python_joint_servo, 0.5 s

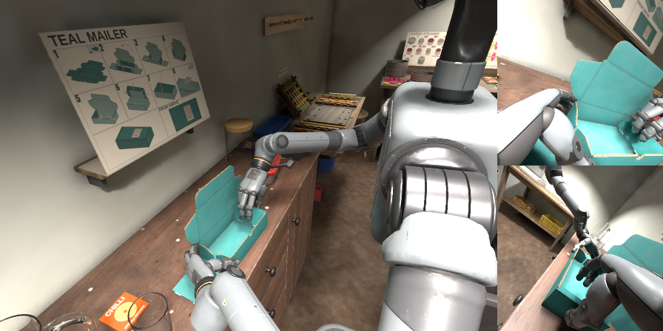R joints 18 47 -33 118 82 -61 -43, 460 -68 59, 2 22 -98, 8 97 22, 55, tips 17 10 124, 27 83 125, 6 81 125, -13 40 67. L joints -4 52 -28 115 92 -17 21, 486 118 40, 2 -91 -41, -100 -1 -3, 96, tips 14 14 120, 30 -113 120, 6 -112 122, -18 -110 119. Torso joints 662. Base. Camera 155 559 626, 39 -78 -49, -90 -43 -4
right.servo_j([0.310, 0.828, -0.571, 2.055, 1.439, -1.064, -0.752])
right.gripper.move(0.055)
right.move_thumb(0.017, 0.010, 0.124)
right.move_index(0.027, 0.083, 0.125)
right.move_middle(0.006, 0.081, 0.125)
right.move_ring(-0.013, 0.040, 0.067)
left.servo_j([-0.076, 0.911, -0.485, 2.012, 1.599, -0.304, 0.362])
left.gripper.move(0.096)
left.move_thumb(0.014, 0.014, 0.120)
left.move_index(0.030, -0.113, 0.120)
left.move_middle(0.006, -0.112, 0.122)
left.move_ring(-0.018, -0.110, 0.119)
torso.move(0.662)
base.move(0.000, 0.000, 0.000)

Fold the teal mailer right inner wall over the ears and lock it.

right.servo_j([0.392, 0.818, -0.677, 2.036, 1.295, -1.127, -0.646])
right.gripper.move(0.041)
right.move_thumb(0.016, 0.018, 0.124)
right.move_index(0.026, 0.073, 0.125)
right.move_middle(0.006, 0.073, 0.125)
right.move_ring(-0.013, 0.040, 0.068)
left.servo_j([-0.078, 0.906, -0.486, 2.011, 1.601, -0.302, 0.348])
left.gripper.move(0.095)
left.move_thumb(0.012, -0.010, 0.124)
left.move_index(0.029, -0.096, 0.125)
left.move_middle(0.007, -0.104, 0.123)
left.move_ring(-0.017, -0.108, 0.120)
